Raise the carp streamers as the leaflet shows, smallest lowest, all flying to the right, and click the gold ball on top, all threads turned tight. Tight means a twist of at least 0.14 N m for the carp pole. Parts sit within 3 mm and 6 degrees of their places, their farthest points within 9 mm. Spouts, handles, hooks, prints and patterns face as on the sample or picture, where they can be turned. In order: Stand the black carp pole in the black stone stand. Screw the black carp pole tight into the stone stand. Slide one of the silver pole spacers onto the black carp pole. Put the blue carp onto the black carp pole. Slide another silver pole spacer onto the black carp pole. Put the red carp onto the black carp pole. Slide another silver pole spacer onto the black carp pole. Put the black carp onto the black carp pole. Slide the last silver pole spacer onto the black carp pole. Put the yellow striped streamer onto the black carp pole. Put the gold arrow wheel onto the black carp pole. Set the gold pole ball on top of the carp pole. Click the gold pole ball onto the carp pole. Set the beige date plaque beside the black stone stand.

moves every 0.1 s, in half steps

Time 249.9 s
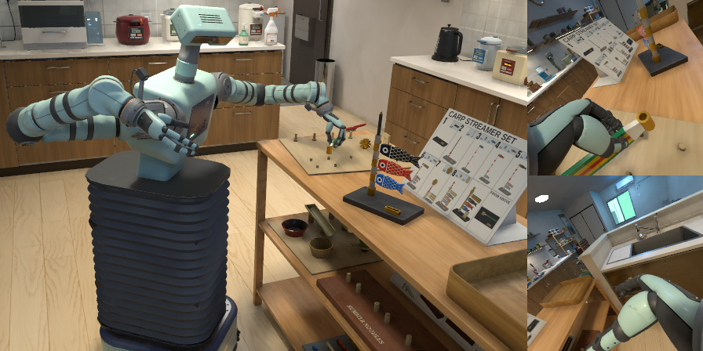C522 R464590535585540535529521407081t513490603i518589604m503590605e359599570 L571655716491597479409500540003t512470604i520455605m505454605e500629783

L503494515499538502500
L502496517499538502500
L504496518500538500500
L504498521500538500500
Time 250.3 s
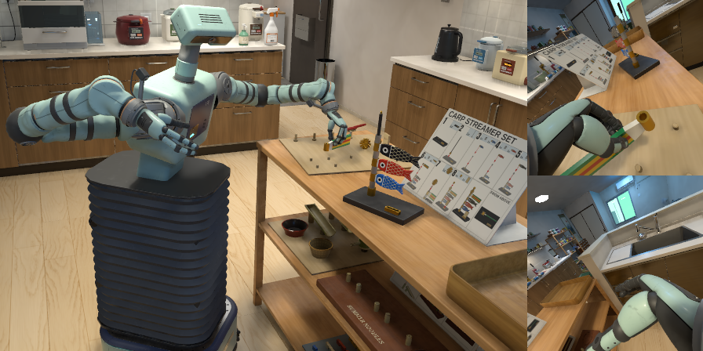C522 R464590535585540535529521407081t513490603i518589604m503590605e359599570 L572654719485597481422500562003t512470604i520455605m505454605e502629782

L502500522500538500500
L503500523500538500500
L505502524500536500500
L504504525500536500500
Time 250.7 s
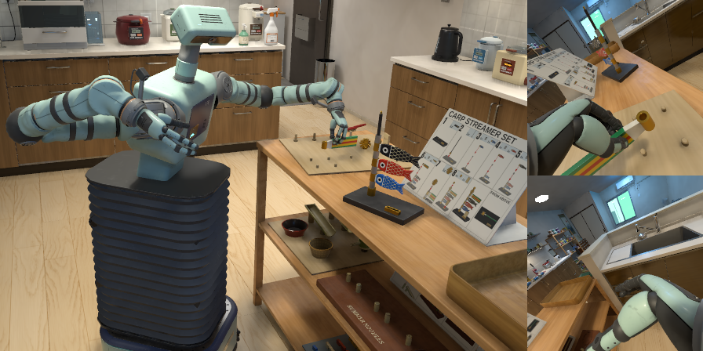C522 R464590535585540535529521406081t513490603i518589604m503590605e359599570 L573656725479597486446500584003t512470604i520455605m505454605e505630779

L506504526502538501500
L507506529503538499500
L507508529501538498500
L509510533501536498500t501484494
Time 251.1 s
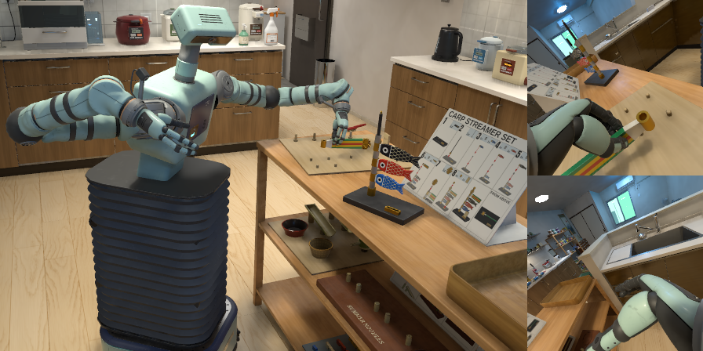C522 R464590535585540535529521406081t513490603i518589604m503590605e359599570 L575658731477597493472500596003t512470604i520455605m505454605e511629775

L511512534501536498500
L510514531502530497500
L508518523502522497500
L504522514501512498500
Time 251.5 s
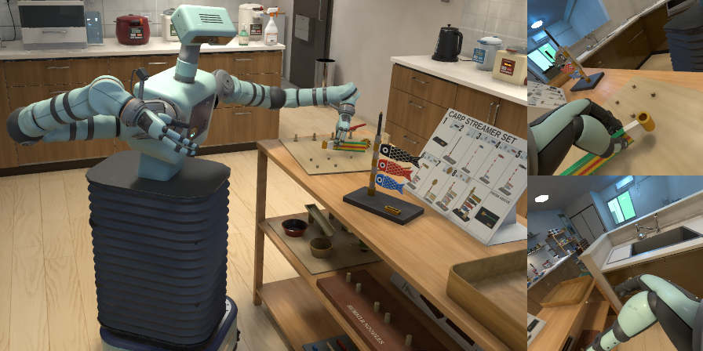C522 R464590535585540535529521406081t513490603i518589604m503590605e359599571 L577662737478597498493500600003t512470604i520455605m505454605e516628770

L501524507503504499500
L497518501
L498510499
L497504501
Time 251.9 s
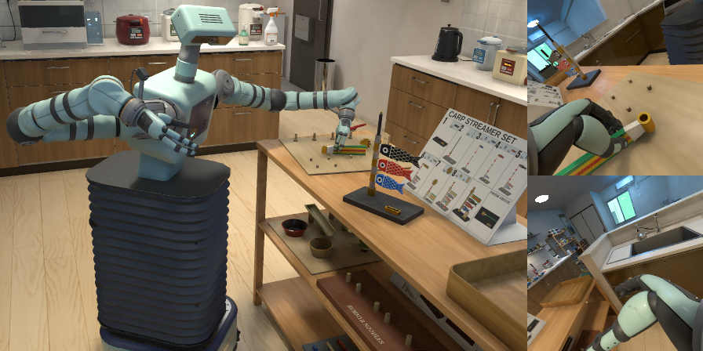C522 R464590535585540535529521406081t513490603i518589604m503590605e359599571 L577667738478597499493499600003t512470604i520455605m505454605e517630769

hold
hold
hold
L500496500498500499500t501492497i499504498m500504498
Lt499500500i500501500m500501500
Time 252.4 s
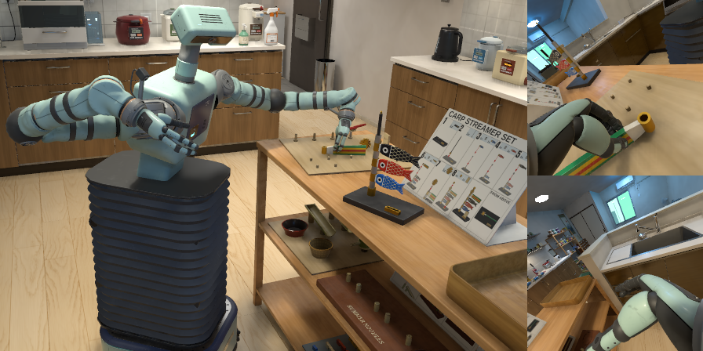C522 R464590535585540535529521406081t513490603i518589604m503590605e359599571 L577667738478598499493500600003t512470604i520455605m505454605e517631769

Lt500501500i500499500m500499500
Lt500501500i500498500m500498500
Lt500501500i500498500m500497500
Lt500502500i500497500m500497500
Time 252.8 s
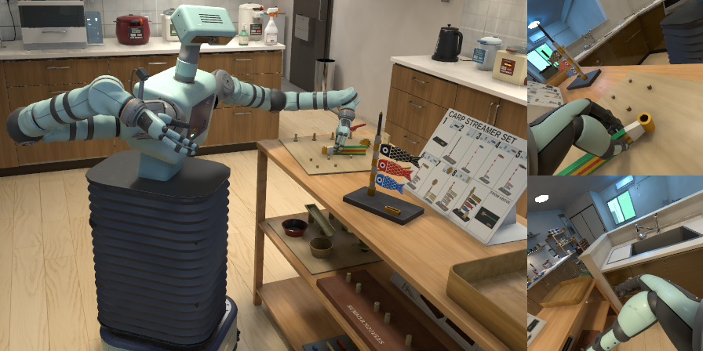C522 R464590535585540535529521406081t513490603i518589604m503590605e359599571 L577667738478598499493500600008t512473605i520453605m505452605e517631769

Lt501507500i500491500m500492500
Lt501505500
Lm500494500
Li500497500
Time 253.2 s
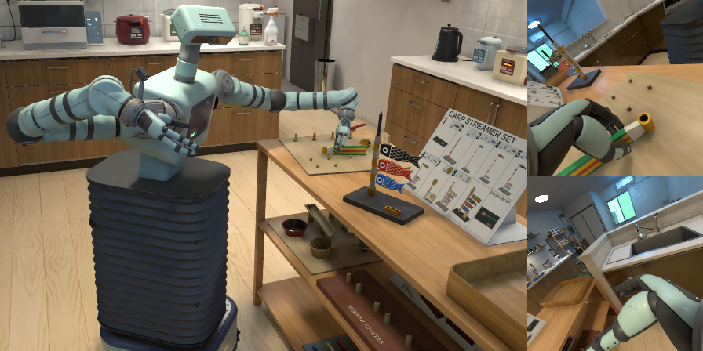C522 R464590535585540535529521406081t513490603i518589604m503590605e359599571 L577667738478598499493500600021t512478605i520445605m505445605e517631769

hold
hold
L497492501t500502500i500498500m501498500
L497482501
L497468501
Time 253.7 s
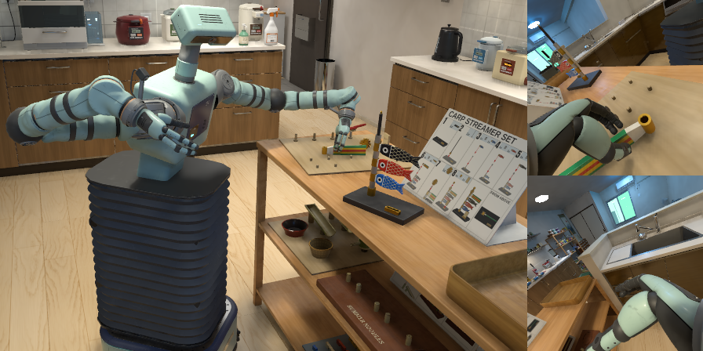C522 R464590535585540535529521406081t513490603i518589604m503590605e359599571 L577665738478598499493500600024t512479604i520442605m506442605e517630769

L497454501
L498452499
L498462499e505488498
L497478501
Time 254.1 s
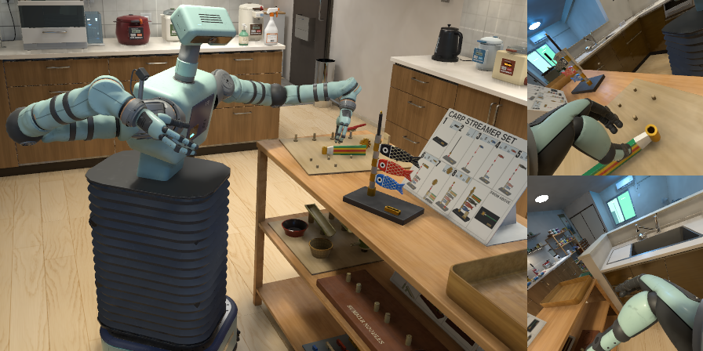C522 R464590535585540535529521406081t513490603i518589604m503590605e359599571 L577656738478598499493500600026t512480604i520442605m506441605e517626770

hold
hold
L498496499
hold
Le503508495
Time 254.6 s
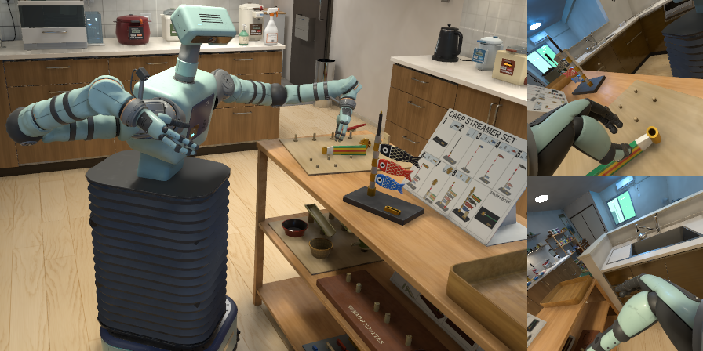C522 R464590535585540535529521406081t513490603i518589604m503590605e359599570 L577655738478598499493500600026t512480604i520442605m506441605e517625770

Le505522487
Le507530479
Le508528477
hold
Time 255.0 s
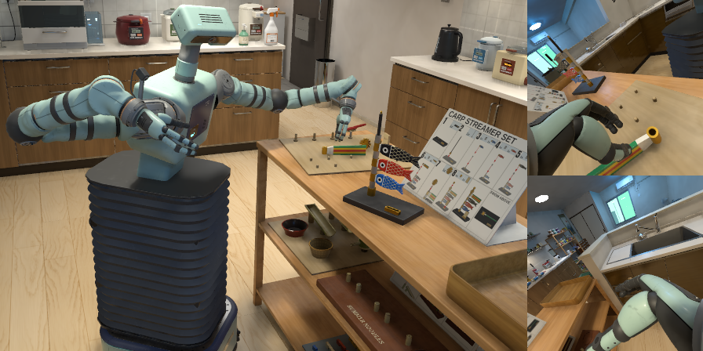C522 R464590535585540535529521406081t513490603i518589604m503590605e359599571 L577655738478598499493500600026t512480604i520442605m506441605e518631767

hold
hold
L500496496500496500500t500503500i500497500m500497500
L505498491500488500500
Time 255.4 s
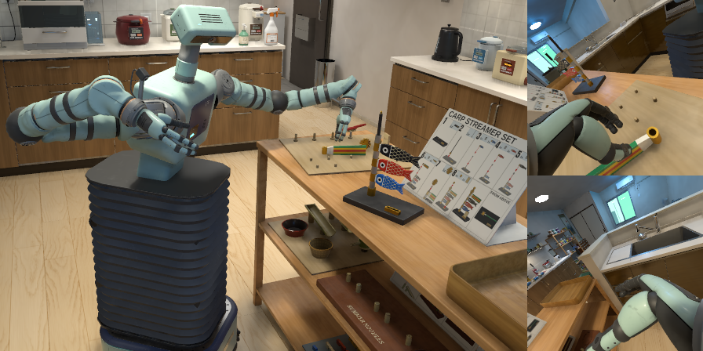C522 R464590535585540535529521406081t513490603i518589604m503590605e359599571 L577655737478598498492500600027t512480604i520441605m506441605e518631766

L510498483499478502500
L512498475501470503500e499522490
L514498471501464503500
L514500471498462503500
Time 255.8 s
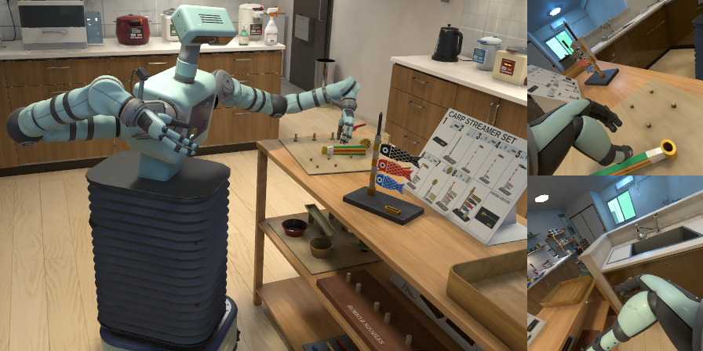C522 R464590535585540535529521406081t513490603i518589604m503590605e359599571 L580656732477597494471499596031t512482604i520439605m506439605e518635765

L513500473496464503500
L511498476496464503500
L509498480497462505500
L508500482497462505500
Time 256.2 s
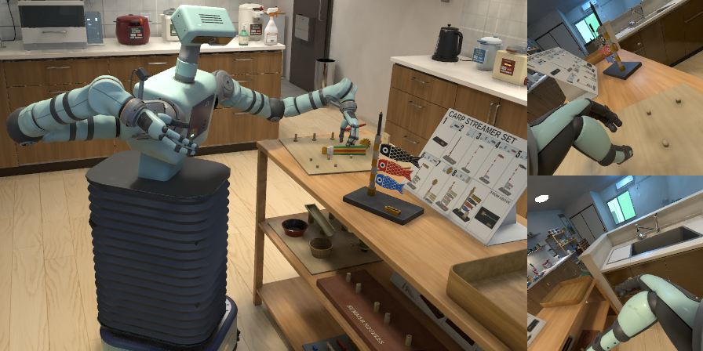C522 R464590535585540535529521406081t513490603i518589604m503590605e359599571 L583656726477596485445499584031t512482604i520439605m506439605e516639765

L506500485495464504500
L502500488494464503500e484522500
L503500490494462503500
L501498494495464504500
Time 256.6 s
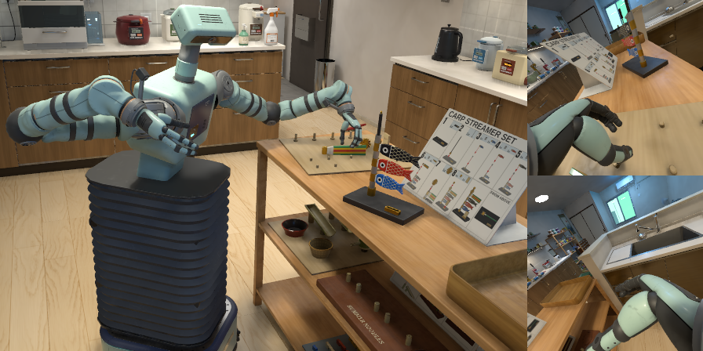C522 R464590535585540535529521406081t513490603i518589604m503590605e359599571 L585656723479595476426500567031t512482604i520439605m506439605e512643766

L497500496493464505500
L496500500491464504500
L494500503492464502500
L493500505492464502500
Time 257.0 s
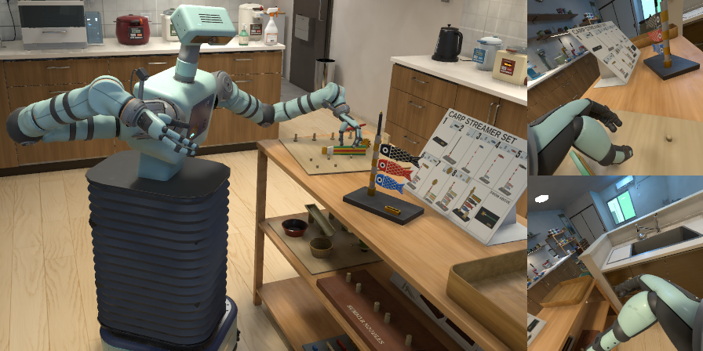C522 R464590535585540535529521407081t513490603i518589604m503590605e359599570 L585657722484592465409500541031t512482604i520439605m506439605e507646769

L490500506491464504500e473520508
L488502509491464504500e471522507
L486502513490464501500
L483500514490464501500
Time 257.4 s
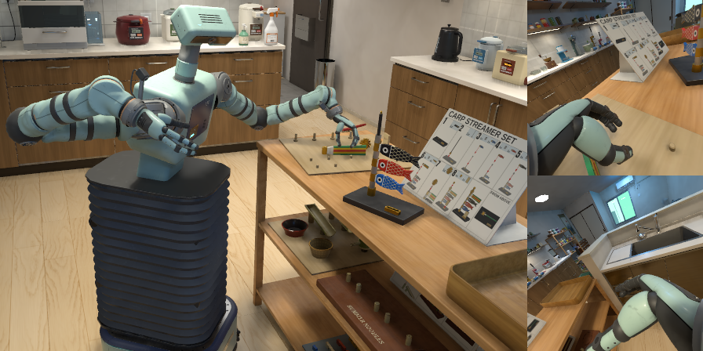C522 R464590535585540535529521406081t513490603i518589604m503590605e359599570 L583658724494589455401500514031t512482604i520439605m506439605e500650771

L482500515488466500500
L481502517488466500500
L480502519488464500500
L479500518489464499500e463528497
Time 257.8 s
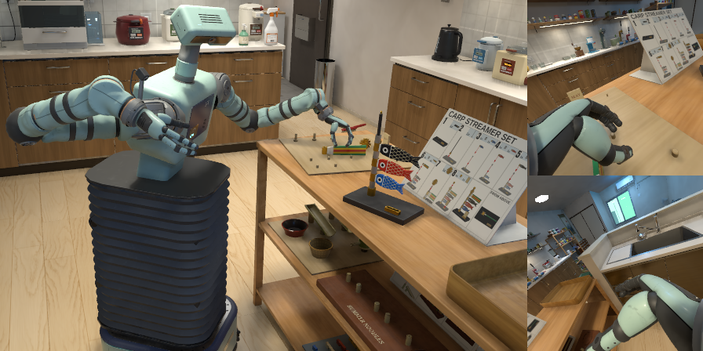C522 R464590535585540535529521406081t513490603i518589604m503590605e359599570 L579658727507585447401500486031t512482604i520439605m506439605e491654773

L476500519490464497500
L476502519489464496500
L476502519489466496500
L473500519490466497500
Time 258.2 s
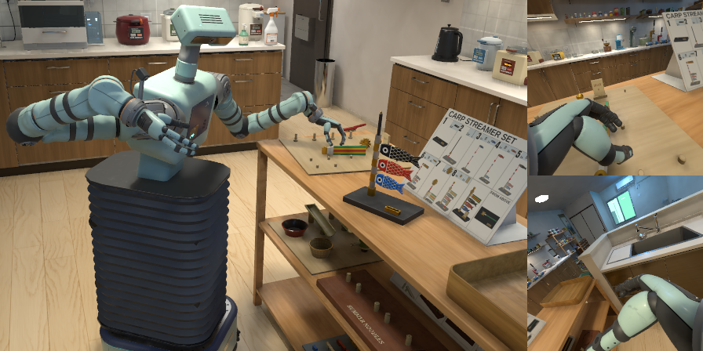C522 R464590535585540535529521406081t513490603i518589604m503590605e359599570 L575659731524580445408500460031t512482604i520439605m506439605e482660772

L471502518491464495500
L472502517490464494500
L472502517490464494500
L472502517492464493500
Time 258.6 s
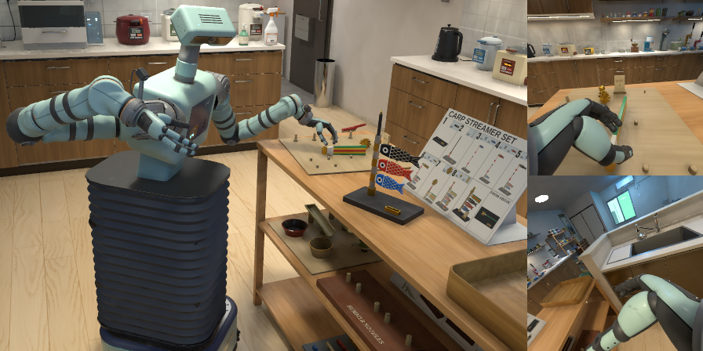C522 R464590535585540535529521406081t513490603i518589604m503590605e359599570 L569659735543574448423499436031t512482604i520439605m506439605e474667767

L472502514495464493500
L471500511495464493500
L472500510494464494500
L473502508494464494500
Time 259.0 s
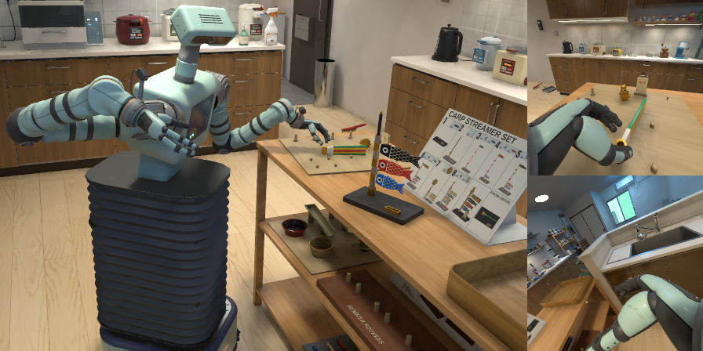C522 R464590535585540535529521406081t513490603i518589604m503590605e359599570 L564660739560569459444500417031t512482604i520439605m506438605e467674758

L474502506497464494500
L473502503498464492500
L475500500498464492500
L478500499498466495500
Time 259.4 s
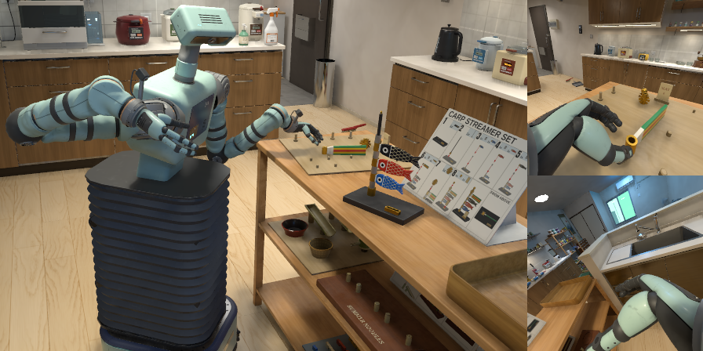C522 R464590534585540535529521406081t513490603i518589604m503590605e359599570 L559661740573564476468500405031t512483604i520439605m506438605e463679745

L484500500497476496500
L490500501499484497500
L495498502
hold
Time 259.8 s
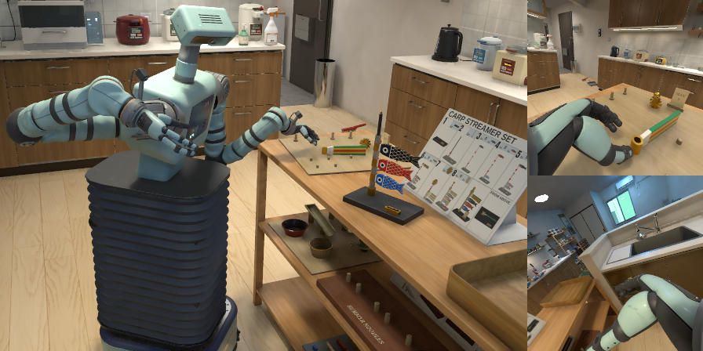C522 R464590534585540535529521407081t513490603i518589604m503590605e359599570 L556661740577562485481500402031t512483604i520439605m506438605e463681738

hold
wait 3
L498500503
hold
hold
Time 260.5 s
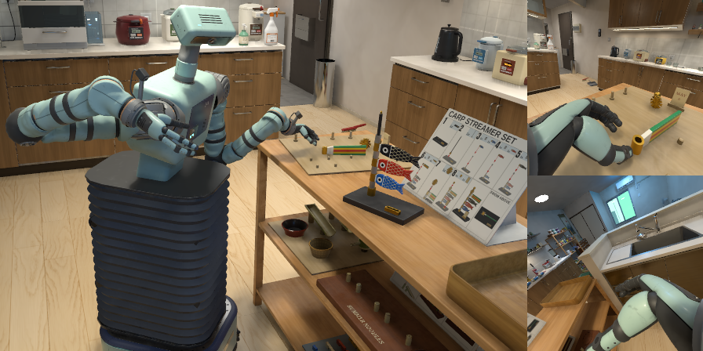C522 R464590534585540535529521407081t513490603i518589604m503590605e359599570 L556661740577563485481500402031t512483604i520439605m506438605e462681739

hold
L510506499
L521516496500498500500e510498506
L529524493e514496508
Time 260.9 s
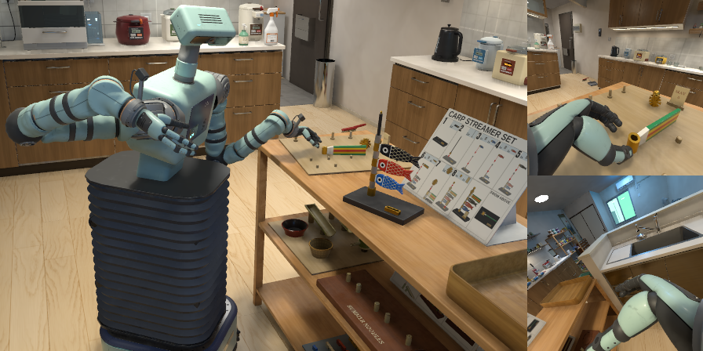C522 R464590534585540535529521407081t513490603i518589604m503590605e359599570 L560664739577563486482500402031t512483604i520439605m506438605e464681739

L533528493500498500500
L527522497
L518514496
L507506499
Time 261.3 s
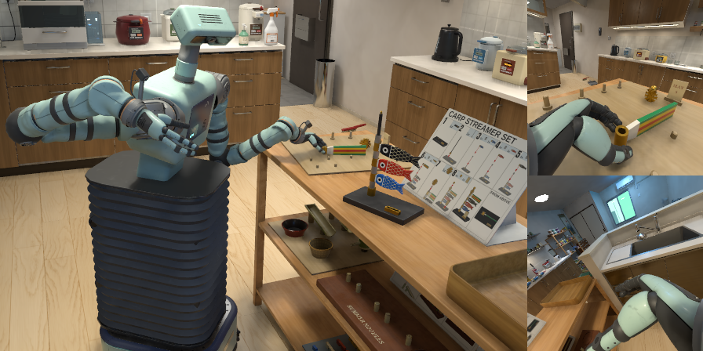C522 R464590534585540535529521407081t513490603i518589604m503590605e359599570 L565669738577563487483500401031t512483604i520439605m506438605e467681739

hold
hold
L499498502
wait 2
Lt501496500i500503500m500503500
L497498501t501494500i500505500m500505500
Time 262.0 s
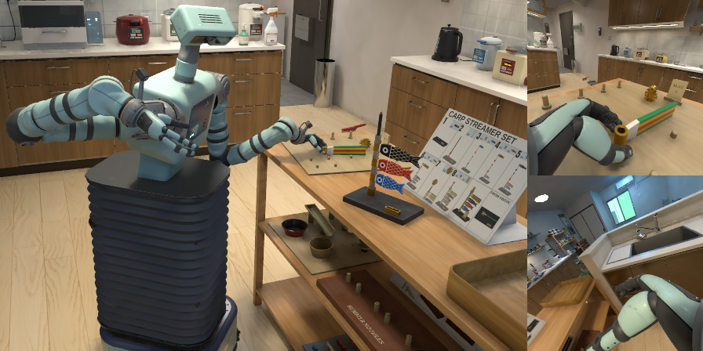C522 R464590534585540535529521407081t513490603i518589604m503590605e359599570 L565669738577563487483500401028t513481604i520440605m506440605e467681739

Li500505500m500505500
Lt500495500i500506500m500506500
Lt500496500i500506500m500506500
Lt500496500i500506500m500506500
